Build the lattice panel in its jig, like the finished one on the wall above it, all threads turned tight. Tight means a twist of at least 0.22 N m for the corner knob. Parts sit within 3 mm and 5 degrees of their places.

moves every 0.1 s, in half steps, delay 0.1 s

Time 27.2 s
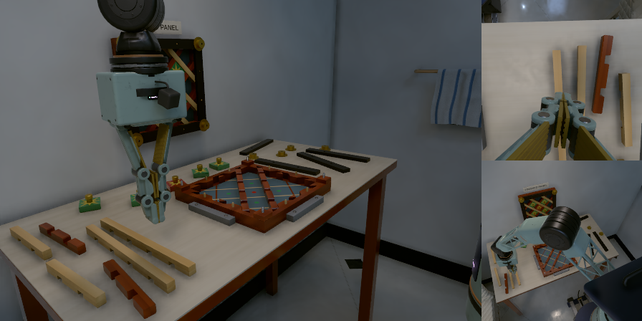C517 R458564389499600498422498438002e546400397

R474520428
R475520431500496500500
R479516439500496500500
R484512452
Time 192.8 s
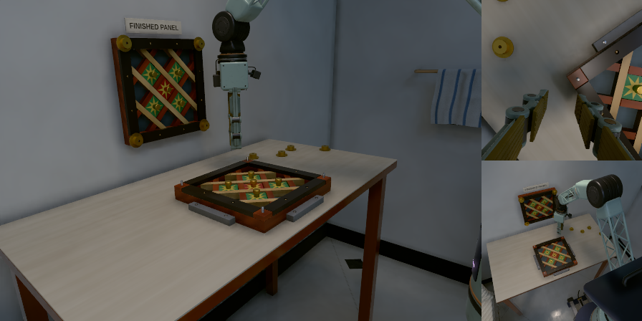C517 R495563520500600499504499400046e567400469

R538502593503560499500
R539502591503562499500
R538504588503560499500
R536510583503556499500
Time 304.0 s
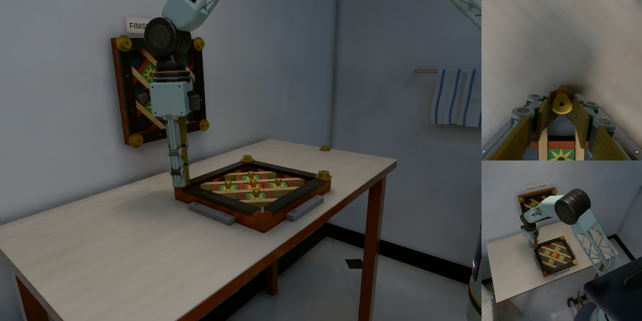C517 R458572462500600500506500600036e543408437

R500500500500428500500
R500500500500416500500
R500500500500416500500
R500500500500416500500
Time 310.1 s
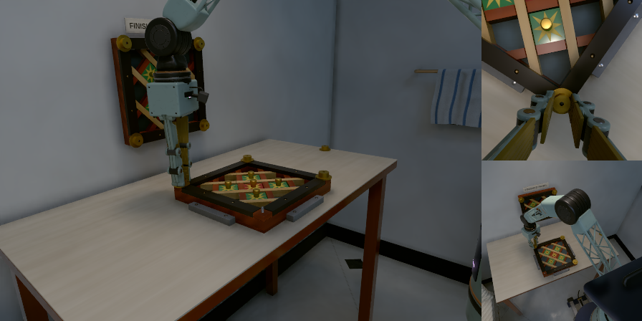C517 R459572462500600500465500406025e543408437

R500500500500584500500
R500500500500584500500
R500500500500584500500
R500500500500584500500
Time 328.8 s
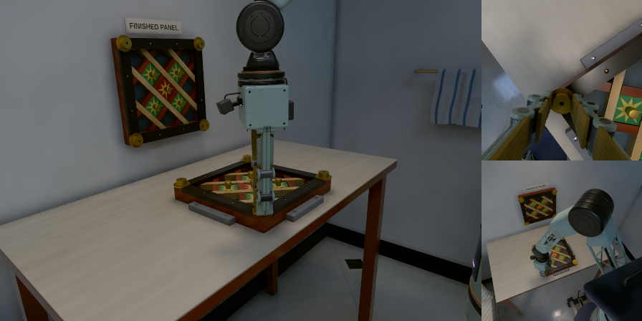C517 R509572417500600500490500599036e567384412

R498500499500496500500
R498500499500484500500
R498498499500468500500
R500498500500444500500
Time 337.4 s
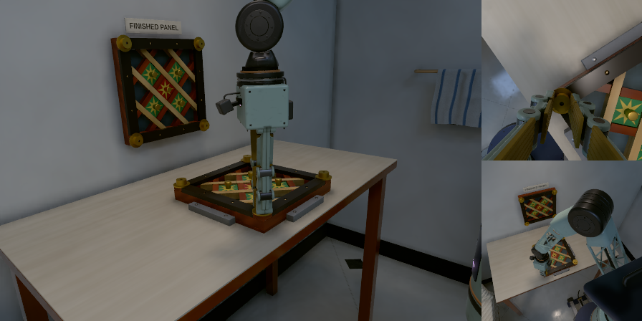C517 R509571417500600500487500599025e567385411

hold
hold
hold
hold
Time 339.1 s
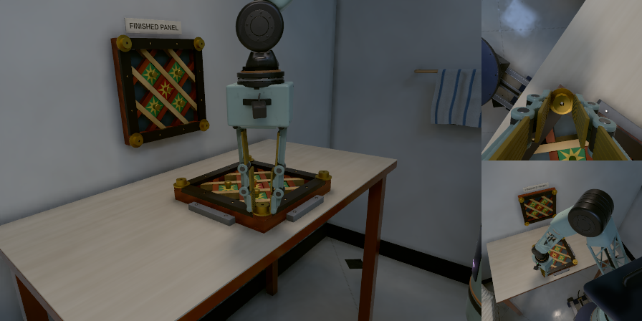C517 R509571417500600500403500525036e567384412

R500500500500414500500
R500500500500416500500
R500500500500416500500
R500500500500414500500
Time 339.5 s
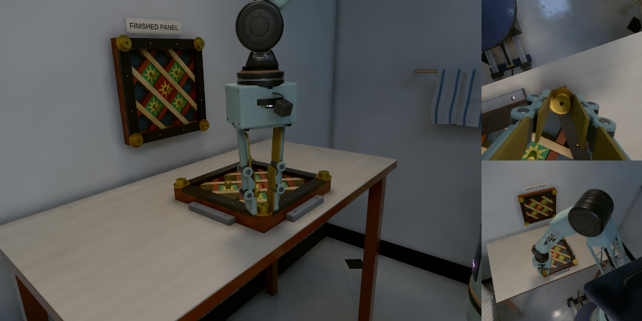C517 R509571417500600500410500457036e567384412

R500500500500414500500
R500500500500416500500
R500500500500416500500
R500500500500416500500
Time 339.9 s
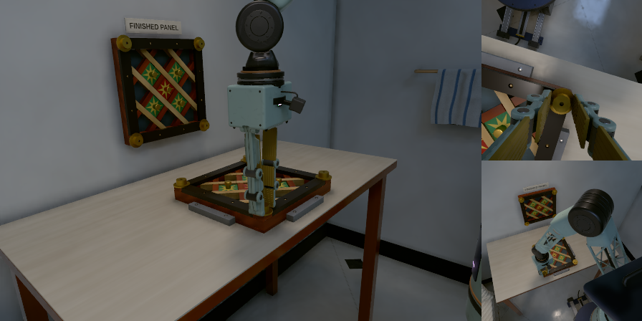C517 R509571417500600500452500412036e567384412

R500500500500414500500
R500500500500414500500
R500500500500416500500
R500500500500416500500
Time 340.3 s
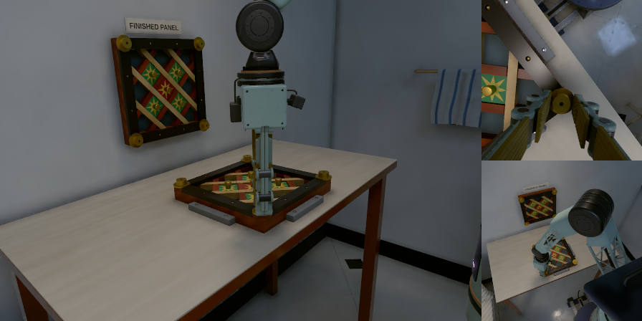C517 R509571417500600500513500401036e567384412

R500500500500414500500
R500500500500414500500
R500500500500416500500
R500500500500416500500
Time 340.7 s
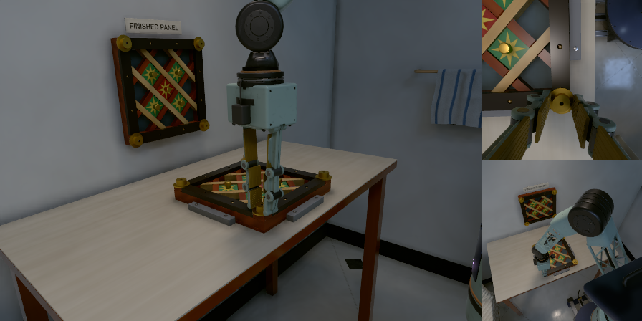C517 R509571417500600500568500427036e567385412

R500500500500416500500
R500500500500414500500
R500500500500414500500
R500500500500414500500
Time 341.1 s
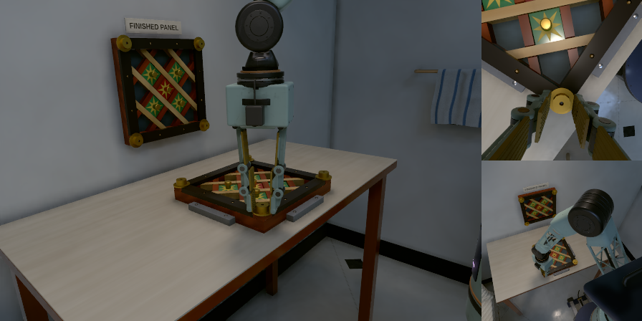C517 R509571417500600500598500480036e567385412

R500500500500416500500
R500500500500416500500
R500500500500416500500
R500500500500422500500
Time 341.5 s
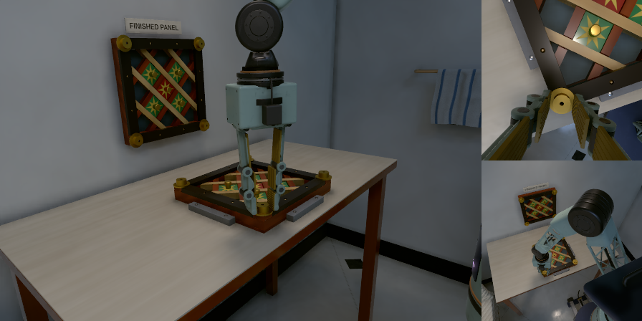C517 R509571417500600500591500541036e567385412

R500500500500440500500
R500500500500462500464
R500500500500482500500
hold
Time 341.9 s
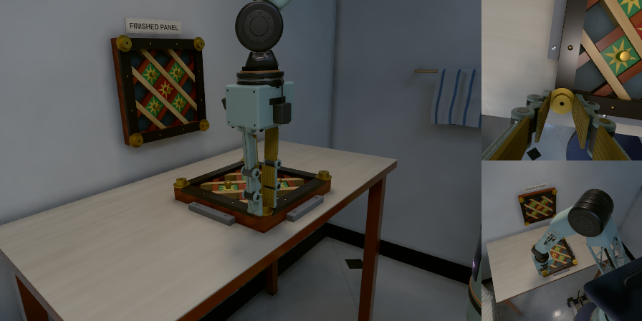C517 R509571417500600500564500577036e567385412

hold
hold
hold
hold
hold
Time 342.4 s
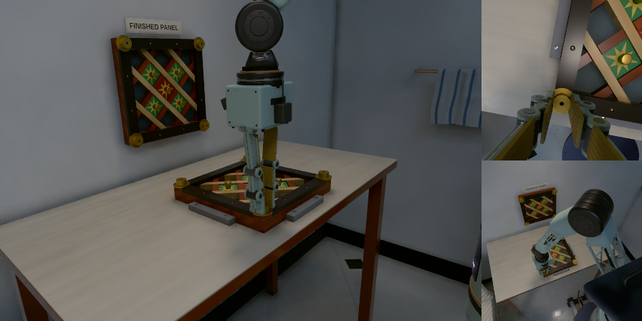C517 R509571417500600500562500578025e567385412

R500500500500534500500
R500500500500568500500
R500500500500584500500
R500500500500584500500
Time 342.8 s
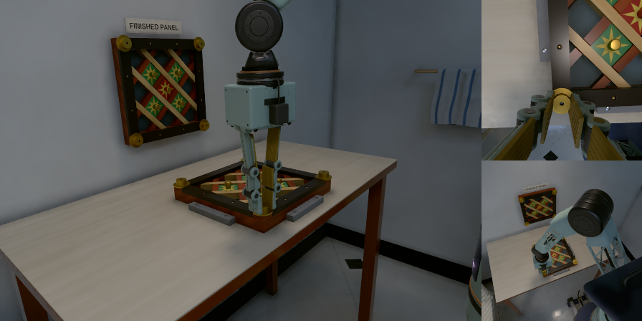C517 R509571417500600500583500555025e567385412

R500500500500582500500
R500500500500582500500
R500500500500582500500
R500500500500584500500
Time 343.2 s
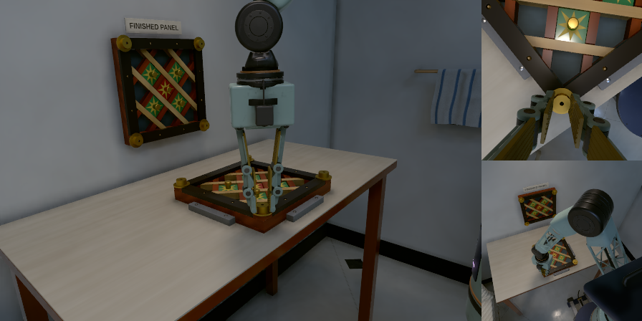C517 R509572417500600500600500498025e567385412

R500500500500584500500
R500500500500582500500
R500500500500582500500
R500500500500582500500
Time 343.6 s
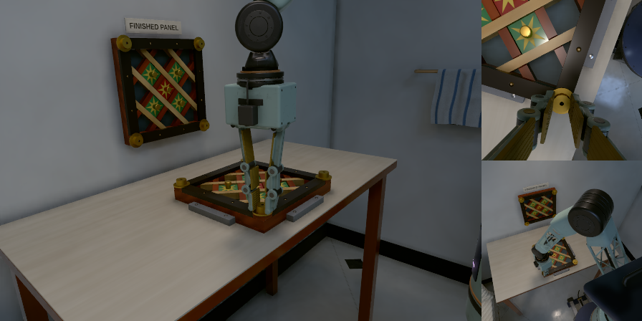C517 R509572417500600500585500447025e567385412

R500500500500584500500
R500500500500584500500
R500500500500582500500
R500500500500582500500
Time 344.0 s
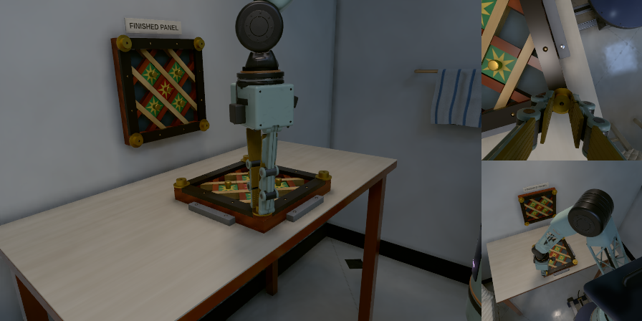C517 R509572417500600500533500405025e567385412

R500500500500582500500
R500500500500584500500
R500500500500582500500
R500500500500582500500
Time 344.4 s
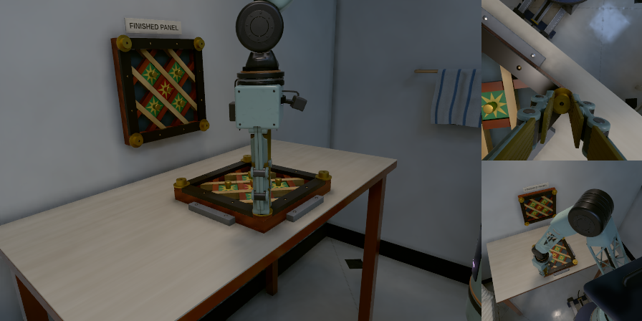C517 R509572417500600500473500404025e567385412

R500500500500584500500
R500500500500584500500
R500500500500582500500
R500500500500582500500
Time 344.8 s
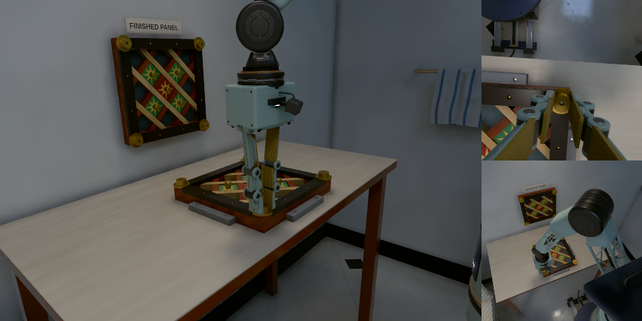C517 R509572417500600500428500431025e567385412

R500500500500582500500
R500500500500584500500
R500500500500584500500
R500500500500582500500
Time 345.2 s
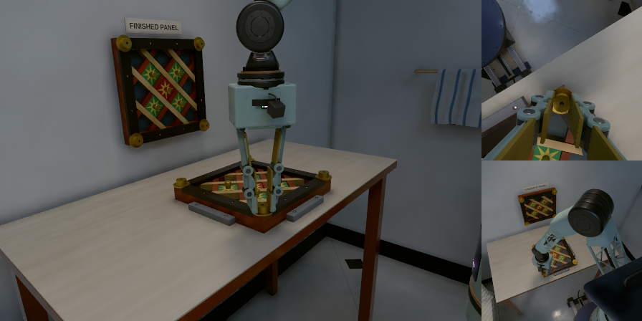C517 R509572417500600500400500492025e567385412

R500500500500582500500
R500500500500582500500
R500500500500584500500
R500500500500584500500
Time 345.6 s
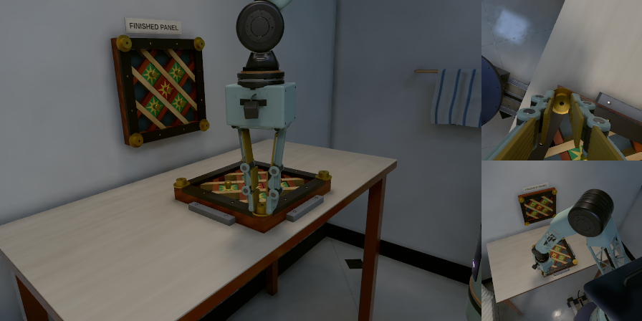C517 R509572417500600500410500543025e567385412

R500500500500582500500
R500500500500582500500
R500500500500582500500
R500500500500570500500
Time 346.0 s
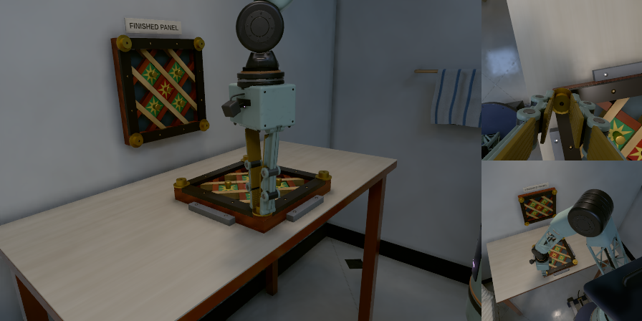C517 R509572417500600500457500590025e567385412

R500500500500554500500
R500500500500532500500
R500500500500512500511
hold
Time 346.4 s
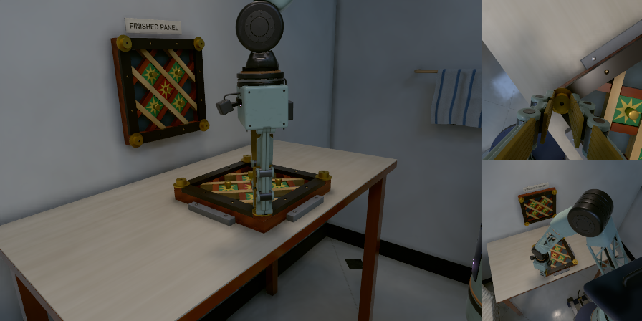C517 R509572417500600500489500599025e567385412

hold
hold
hold
R500500500500488500500
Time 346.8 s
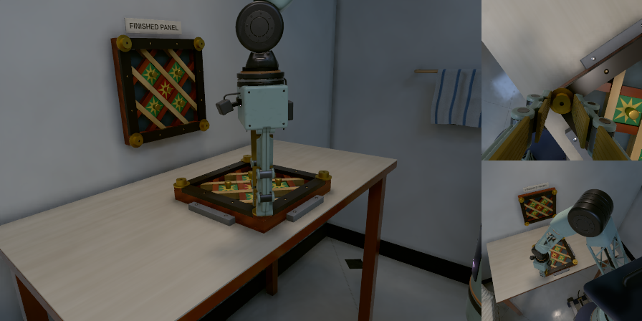C517 R509572417500600500489500599036e567385412

R500500500500470500500
R500500500500448500500
R500500500500428500500
R500500500500418500500
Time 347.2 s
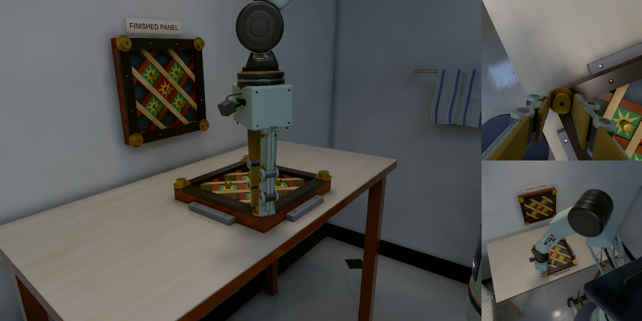C517 R509572417500600500463500593036e567385412

R500500500500414500500
R500500500500414500500
R500500500500416500500
R500500500500416500500
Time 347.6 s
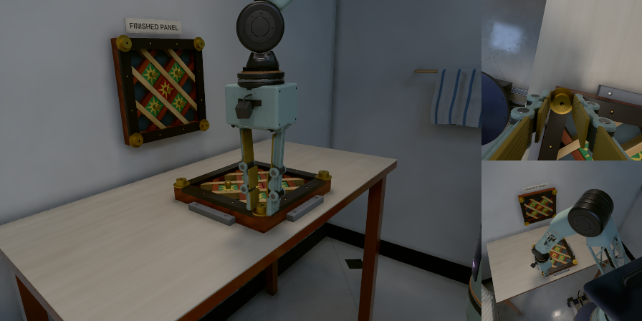C517 R509572417500600500415500553036e567385412

R500500500500414500500
R500500500500414500500
R500500500500416500500
R500500500500416500500
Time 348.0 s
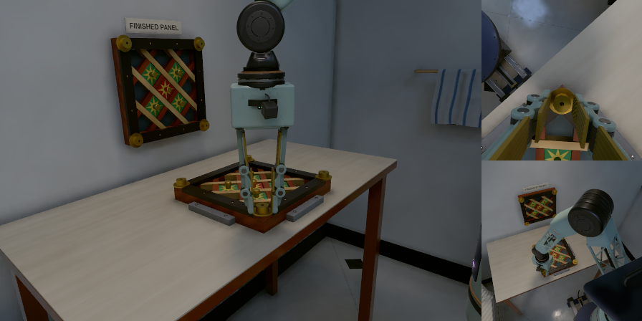C517 R509572417500600500400500494036e567385412

R500500500500414500500
R500500500501414498500
R500500500501416498500
R500500500500416500500
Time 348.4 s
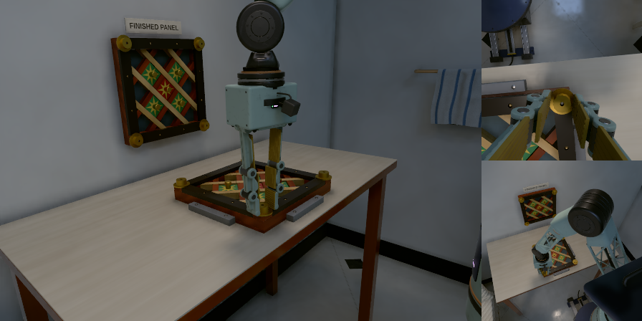C517 R509572417500600500422500437036e567385412

R500500500500414500500
R500500500500414500500
R500500500500416500500
R500500500500416500500
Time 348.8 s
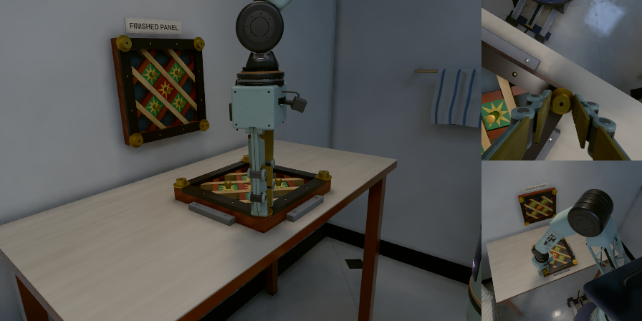C517 R509572417500600500474500403036e567385412

R500500500500416500500
R500500500500414500500
R500500500500414500500
R500500500500416500500
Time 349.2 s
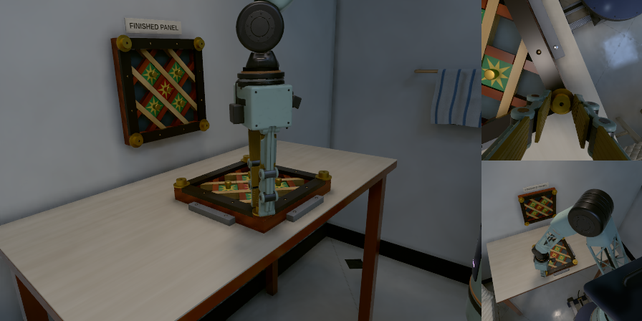C517 R509572417500600500535500406036e567385412

R500500500500416500500
R500500500500414500500
R500500500500414500500
R500500500500416500500
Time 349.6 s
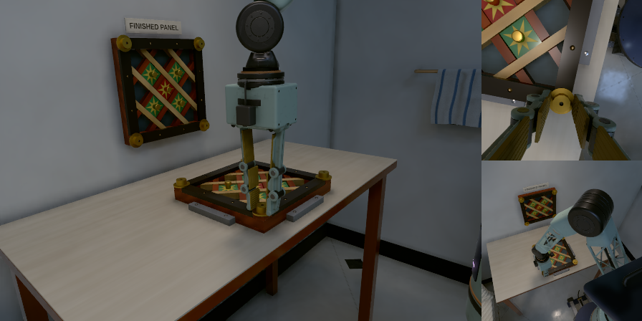C517 R509572417500600500583500445036e567385412

R500500500500416500500
R500500500500416500500
R500500500500414500500
R500500500500414500500
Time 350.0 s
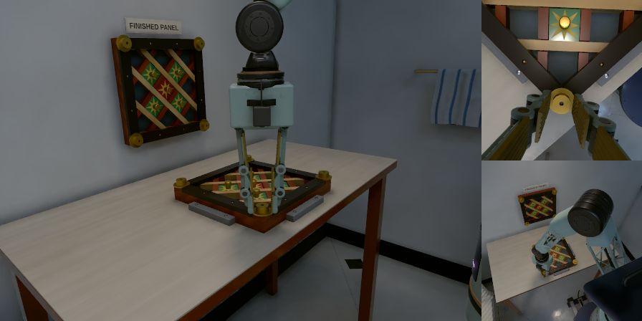C517 R509572417500600500600500503036e567385412

R500500500500414500500
R500500500500416500500
R500500500500422500500
R500500500500440500500
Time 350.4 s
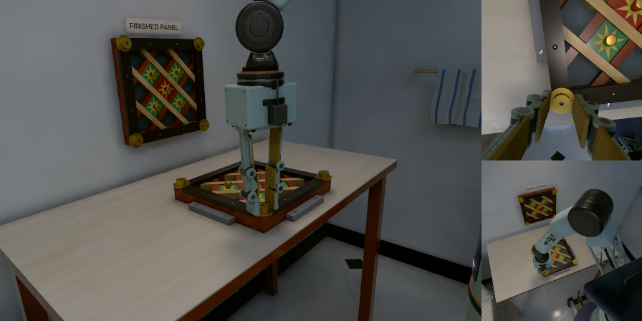C517 R509572417500600500579500561036e567385412

R500500500500462500464
R500500500500484500500
R500500500500496500500
hold
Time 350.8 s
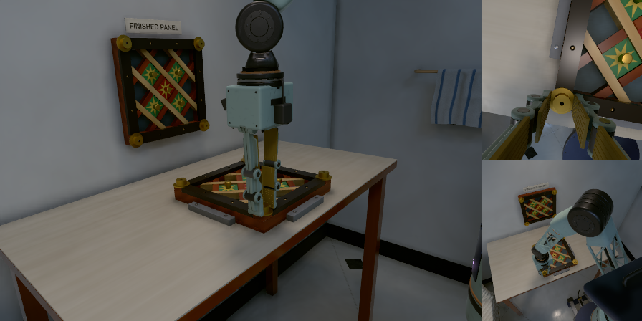C517 R509572417500600500563500578036e567385412

hold
hold
hold
hold
R500500500500534500500
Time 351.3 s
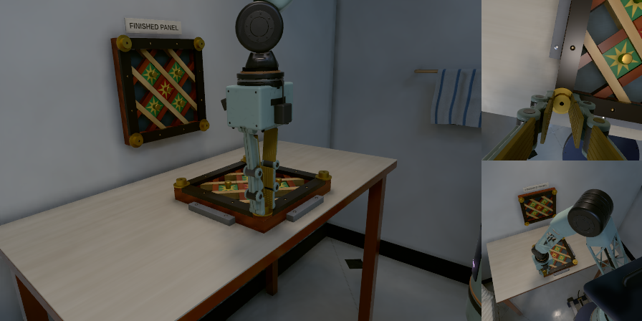C517 R509572417500600500562500578025e567385412

R500500500500568500500
R500500500500584500500
R500500500500584500500
R500500500500582500500
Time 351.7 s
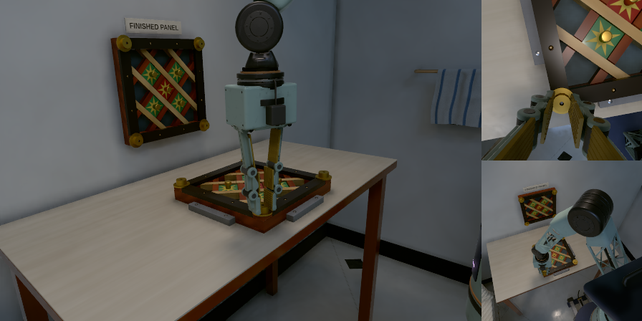C517 R509572417500600500591500542025e567385412

R500500500500582500500
R500500500500582500500
R500500500500584500500
R500500500500584500500
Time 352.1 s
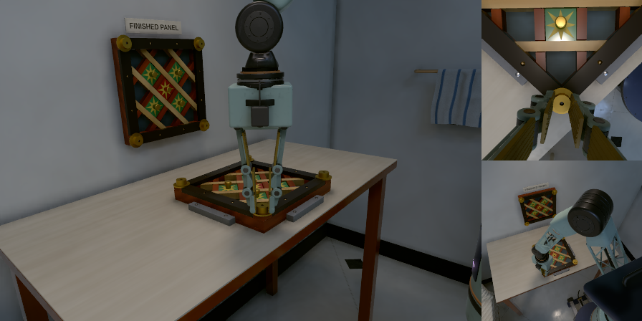C517 R509572417500600500598500483025e567385412

R500500500500584500500
R500500500500582500500
R500500500500582500500
R502500501500584500500
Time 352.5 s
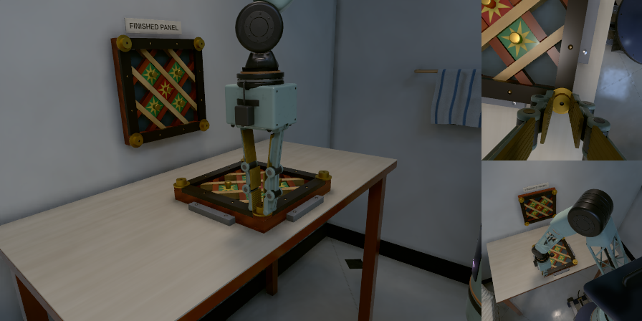C517 R509572417500600500576500435025e567385412

R502500501500584500500
R502500501500584500500
R500500500500582500500
R500500500500582500500
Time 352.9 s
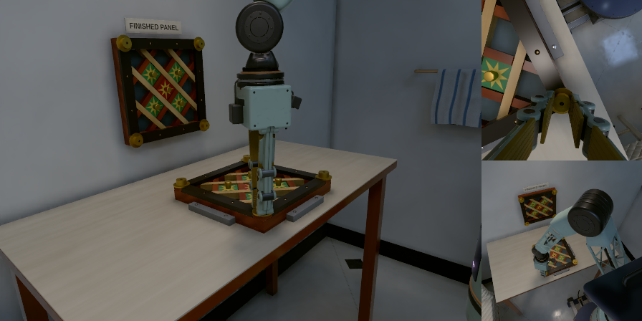C517 R509572417500600500525500403025e567385412

R500500500500584500500
R502500501500584500500
R500500500500582500500
R500500500500582500500
